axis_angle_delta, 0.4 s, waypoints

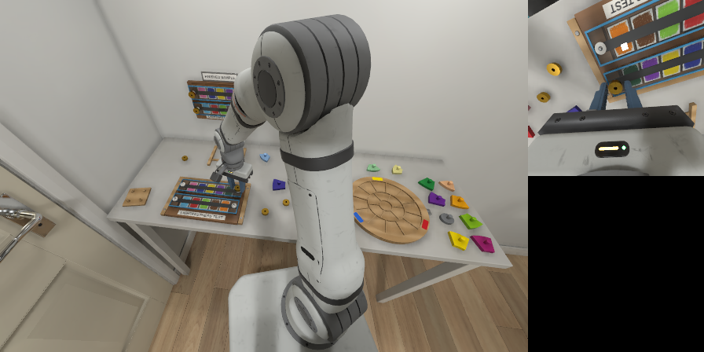R 455 167 873, 1 0 -100, 52 85 0, 30. Base. Camera 1 138 1444, 65 -10 -75, -15 -99 0

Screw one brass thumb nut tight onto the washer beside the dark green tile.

position: 0.0 0.0 0.0; rotation: -0.01 -0.01 1.00 54.7
